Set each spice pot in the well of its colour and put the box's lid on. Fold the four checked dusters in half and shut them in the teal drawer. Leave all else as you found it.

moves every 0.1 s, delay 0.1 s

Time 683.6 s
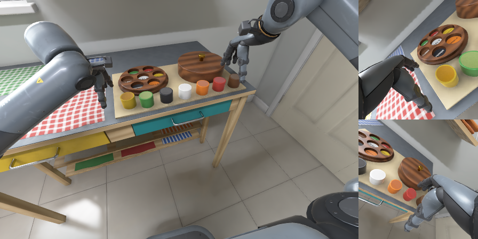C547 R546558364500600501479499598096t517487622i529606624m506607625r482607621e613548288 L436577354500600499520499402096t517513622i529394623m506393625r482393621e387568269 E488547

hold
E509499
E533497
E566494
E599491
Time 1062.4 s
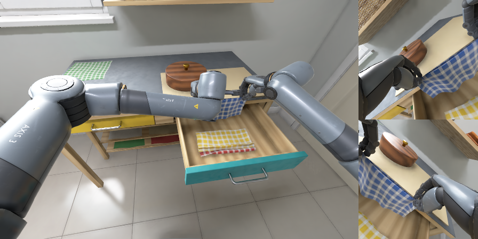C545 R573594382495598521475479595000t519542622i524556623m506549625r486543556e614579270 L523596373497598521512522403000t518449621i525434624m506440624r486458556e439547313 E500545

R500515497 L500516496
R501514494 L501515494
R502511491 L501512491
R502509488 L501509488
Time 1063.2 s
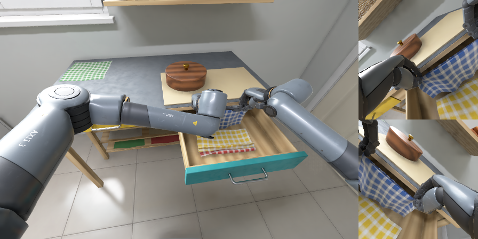C545 R574605375495598520476479595000t519542622i524556623m506549625r486543556e616583261 L524606365497598520511520403000t518449621i525434624m506440624r486458556e438552312 E500545

R502507487 L502507486498500500500
R502509487499500499500 L502508487
R502509487498500499500 L502509488499500500500
R502509487 L501510488499500500500
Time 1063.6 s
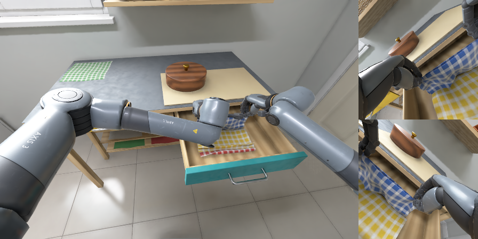C545 R575609369496598518475481595000t519542622i524556623m506549625r486543556e618583256 L525610359498598519511519402000t518449621i525434624m506440624r486458556e439554312 E500545

R502509488499500500500 L501509488499500500500
R502509488499500500500 L502509488499500500500e501502500
R502509488499500500500 L502509488499500500500e501502500
R502510488498500500500 L502509487498500500500e502503500
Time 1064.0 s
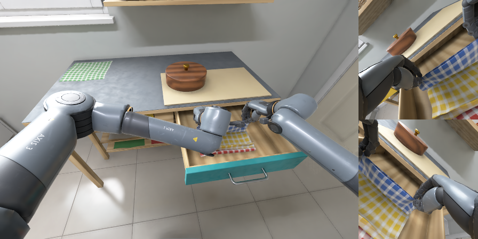C545 R576612363496598517475483595000t519542622i524556623m506549625r486543556e619583251 L525614354498598517511517402000t518449621i525434624m506440624r486458556e439556312 E500545

R502509488 L501510487
R502509487 L501510488499500500500
R502509487499500499500 L502509488
R502510488 L502509487499500499500
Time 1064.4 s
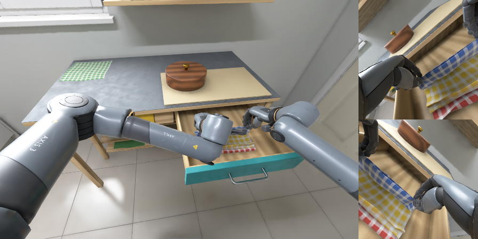C545 R576616358496599515475484596000t519542622i524556623m506549625r486543556e620583246 L526618349498599515511516402000t518449621i525434624m506440624r486458556e440558312 E500545

R502510488498500500500 L502510487498500499500
R502509488 L501510489
R502509488499499500500 L501509488499500500500
R502509488499500499500 L502509488
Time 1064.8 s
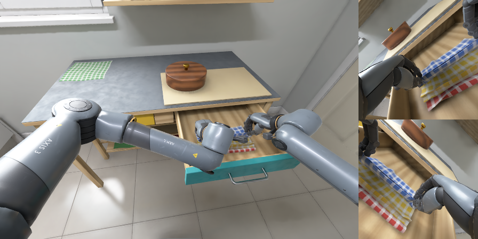C545 R577620353496599513475486596000t519542622i524556623m506549625r486543556e621583241 L527622343499599514512514402000t518449621i525434624m506440624r486458556e440561311 E500545

R501507490499500499500 L502508490499500500500
R501505493499500500500 L501505493
R501503496 L500502496
hold
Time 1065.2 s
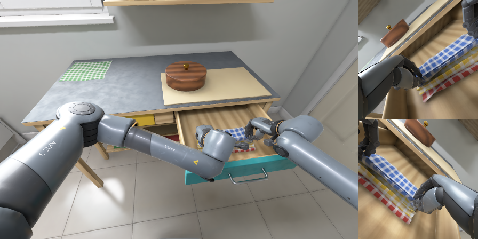C545 R578623349497599512475487596000t519542622i524556623m506549625r486543556e621583237 L527625339499599513512513401000t518449621i525434624m506440624r486458556e441563311 E500545

hold
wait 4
R500499498 L500500498
R500499496t501521490i499491496m500488492r500500502 L500500496t502482490i499509497m500511495r500500501
R501499495t499505497i500500499m500501497r500499505 L501500495t500501498i500505499m500503498r500501505
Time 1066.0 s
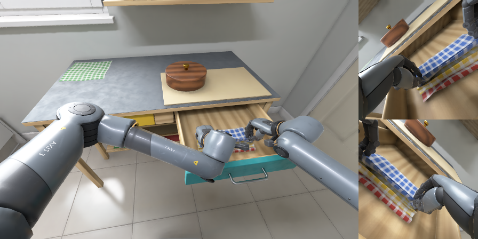C545 R578623348497599512475488596000t519542622i524556623m506549625r486543556e621583236 L527625339499599512512513401000t518449621i525434624m506440624r486458556e441563311 E500545

R501499495t498489501i501508501m500515500r500496507 L501499495t499519502i500500501m500496501e502496501
R501500495t498485502i501509501m500516500r500498507 L501499495t498523502i500499501m500494501r500502507e503496501
R501500495t498482502i501509501m500516500r500500506 L500499495t498523502i500497501m500492501r500501506e501499500
R500499495t499491501i500504500m500507500r500501504 L500500495t499511501m500496500r500501505
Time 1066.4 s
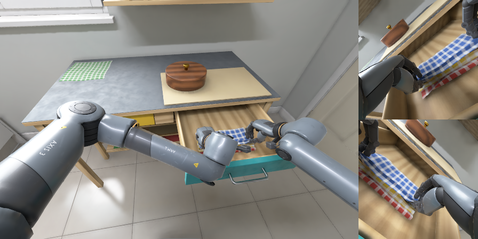C545 R578623346497599512475488596010t518535622i525563624m506561624r487540563e621582234 L528625337499599513512513401011t517463623i525435624m506437624r487459562e442562311 E500545

R500499495t500498500i500501500m500502500r500500502 L501500495t500503500m500499500
R501500495 L501500495t500499500
R501500495m500499500 L501499495
hold
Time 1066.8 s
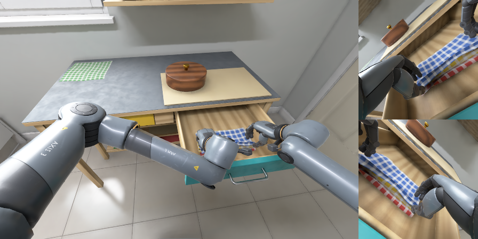C545 R579623344497599512475487596024t517527623i525567624m506567624r487540567e622582232 L528625335499599513512513401024t516474623i525433625m506433624r487460567e442563311 E500545

L500500498
hold
hold
hold
R500495499 L500495500499501500500
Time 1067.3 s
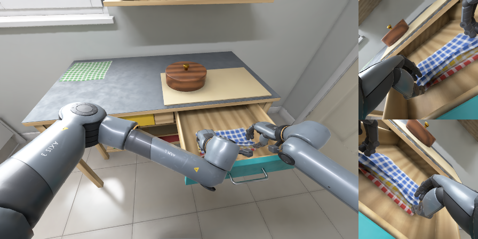C545 R579623343497599512475488596023t517527623i525567624m506567624r487540567e622581231 L528625334499599512512513401024t517473623i525433625m506433624r487460567e442563311 E500545

R500490498499501500500 L500490501
R500486498498502499500 L500485501499501500500
R500483498498502499500 L499482502499502500500
R500481499499502500500e504489504 L499481503498502500500
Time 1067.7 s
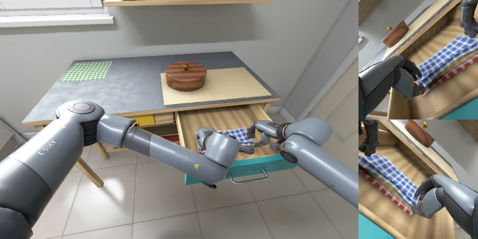C545 R579620343497599511476489597023t517527623i525567624m506567624r487540567e622580231 L528621334499599511510511401024t517473623i525433625m506433624r487460567e441562311 E500545

R499481501498502500500 L499481505498502500500
R498482507 L497483509498502500500
R497484512498501499500 L496485512498501500500e494488501
R496487514497500499500 L495486514497500500500
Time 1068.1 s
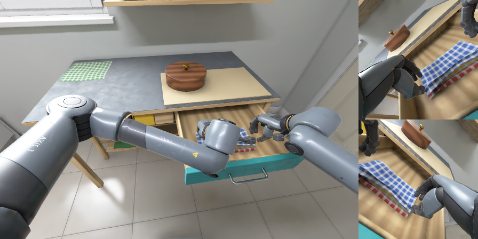C545 R578611344498600509479491597023t517527623i525567624m506567624r487540567e624576235 L527613336499600509507509401024t517473623i525433625m506433624r487460567e438558312 E500545

R496486515497500500500 L495486515
R496487515498500500500 L495487515498500499500
R496487514498500499500 L495487515498500499500
R496487514498500499500 L495487515498500500500
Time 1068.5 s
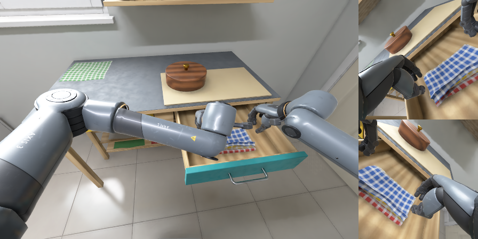C545 R577606350499600505479495598023t517527623i525567624m506567624r487540567e624573244 L525607342500600505507505400024t517473623i525433625m506433624r487460567e436554312 E500545

R496487515 L495487514498500500500
R496488514499500500500 L495488513498500500500
R496490512498500500500 L496490512498500500500
R497492510 L497492509
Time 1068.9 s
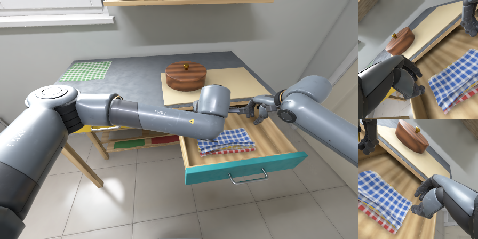C545 R575600356500600502479498598023t517527623i525567624m506567624r487540567e623572253 L523602349500600502507502400024t517473623i525433625m506433624r487460567e434552312 E500545

R498494507499500500500 L498494506
L499496503
hold
R500500500
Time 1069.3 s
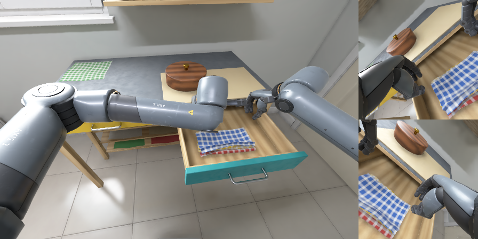C545 R574598359500600500479500598023t517527623i525567624m506567624r487540567e622571258 L523599352500600500507500400024t517473623i525433625m506433624r487460567e433551312 E500545

R500499500
hold
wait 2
R501500499
hold
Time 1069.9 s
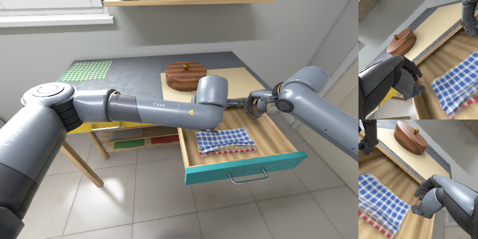C545 R574597359500600500479500598023t517527623i525567624m506567624r487540567e622571258 L523599352500600501507501400024t517473623i525433625m506433624r487460567e433551312 E500545

R500500500
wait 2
R495494500501501500500t500493500i501507500m500507500 L495494502t500506500i501494500m500494500
R490487501t500489500i501510500m500510500 L489487504500501500500t500510500i501490500m500490500
R484480502501502500500 L482480507501503500500e481488497
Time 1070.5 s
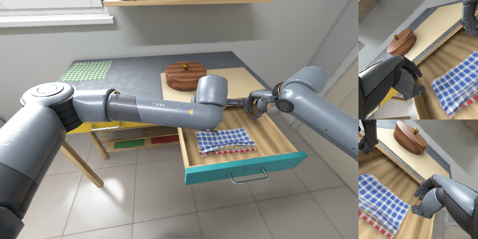C545 R574597359499600501480499598025t517526623i525568624m506568624r487540567e622571258 L522598352500600501507501400026t516474623i525432625m506432624r487460567e433550312 E500545

R478476503502504500500t500495500 L478477509502504500500e476486495
R474476504502505500500 L474477511502504500500m500498500
R472480505502504500500 L471481513501504500500
R470486507501504500500 L469486515501505500500
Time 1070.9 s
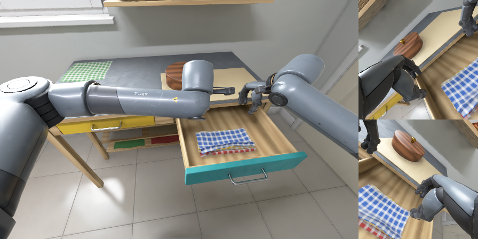C545 R565588360499600503485497599043t517517623i526576624m506577624r487540567e619571265 L513590356500600503502503400043t516483623i526423625m506423624r487460567e423546310 E500545

R469491508501505500500 L469490516502505500500
R468495508502505500500 L468495517502505500500
R468497508502505500500 L467497518501505500500
R468498509501505500500 L467498518501505500500e478496486
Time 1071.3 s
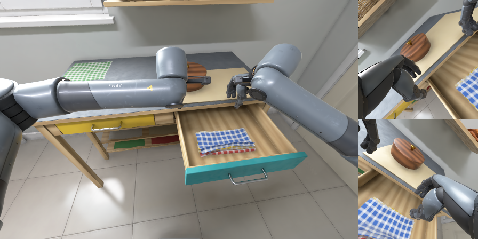C545 R552583364500600505492495600043t517517623i526577624m506577624r487540567e613572276 L499585363500600505494505400044t516483623i526423625m506423624r487460567e411545304 E500545

R467498509501504500500 L468499518501504500500
R467499509502504500500 L468498518501504500500
R468498509502505500500 L467498518501505500500
R468499509501505500500 L467499518501505500500
